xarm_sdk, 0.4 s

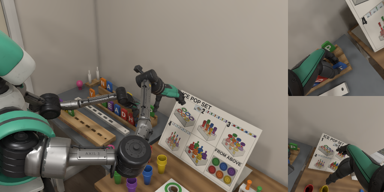R 622 -52 309, 13 11 -99, 99 -4 12, 96, tips 15 -12 123, 21 106 124, 4 106 125, -13 107 122, -28 104 102. L 626 177 71, -1 0 -100, -97 -23 1, 10, tips 15 -33 125, 24 -58 126, 7 -58 126, -10 -41 66, -22 -39 59. Base. Camera -9 -835 993, 46 70 -54, 84 -53 2
right.set_servo_cartesian([622.0, -51.8, 309.4, 173.0, -6.6, 88.3])
right.set_gripper_position(850)
right.move_thumb(15.0, -12.0, 123.1)
right.move_index(21.1, 105.6, 124.2)
right.move_middle(4.0, 106.3, 125.3)
right.move_ring(-12.5, 106.7, 121.6)
right.move_little(-28.1, 104.4, 102.2)
left.set_servo_cartesian([626.0, 177.3, 70.8, 179.3, 0.0, -76.6])
left.set_gripper_position(87)
left.move_thumb(15.3, -33.4, 124.7)
left.move_index(23.7, -58.3, 125.7)
left.move_middle(6.7, -58.2, 125.6)
left.move_ring(-10.0, -40.7, 65.6)
left.move_little(-21.6, -39.0, 59.5)
base.move(0.0, 0.0, 0.0)

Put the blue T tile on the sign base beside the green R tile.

right.set_servo_cartesian([622.0, -51.9, 309.5, 173.0, -6.6, 88.3])
left.set_servo_cartesian([626.3, 177.3, 71.0, 179.3, 0.0, -76.6])
left.set_gripper_position(0)
left.move_thumb(16.7, -48.7, 119.4)
left.move_index(22.7, -51.6, 123.2)
left.move_middle(5.7, -51.6, 122.3)
left.move_ring(-10.0, -40.7, 62.6)
left.move_little(-20.6, -38.9, 56.5)
